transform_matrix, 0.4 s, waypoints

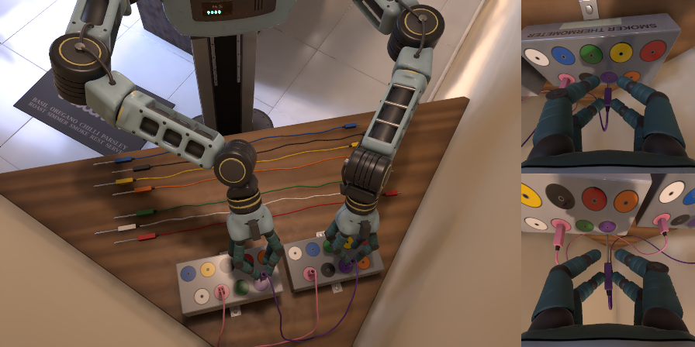R 685 -60 160, 69 7 -72, -9 100 1, 17, tips 19 -17 131, 19 17 131, -19 11 130, -19 -11 130. L 683 142 99, 46 -7 -88, 9 100 -3, 21, tips 19 19 131, 19 -18 131, -19 -12 130, -19 11 129. Base. Camera 819 -126 906, -40 13 -91, 22 98 5
right matrix: -0.719 -0.094 0.689 0.685 -0.060 0.996 0.073 -0.060 -0.693 0.011 -0.721 0.160; gripper: 0.017; thumb: 0.019 -0.017 0.131; index: 0.019 0.017 0.131; middle: -0.019 0.011 0.130; ring: -0.019 -0.011 0.130
left matrix: -0.883 0.093 0.461 0.683 0.068 0.995 -0.071 0.142 -0.465 -0.031 -0.885 0.099; gripper: 0.021; thumb: 0.019 0.019 0.131; index: 0.019 -0.018 0.131; middle: -0.019 -0.012 0.130; ring: -0.019 0.011 0.129
base: 0.000 0.000 0.000

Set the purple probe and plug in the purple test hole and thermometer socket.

right matrix: -0.718 -0.094 0.689 0.685 -0.060 0.995 0.073 -0.059 -0.693 0.011 -0.721 0.153; gripper: 0.018; middle: -0.019 -0.010 0.119; ring: -0.019 0.010 0.119
left matrix: -0.882 0.093 0.461 0.683 0.068 0.995 -0.071 0.142 -0.466 -0.031 -0.884 0.095; gripper: 0.022; index: 0.019 -0.019 0.131; middle: -0.019 0.008 0.120; ring: -0.019 -0.009 0.119
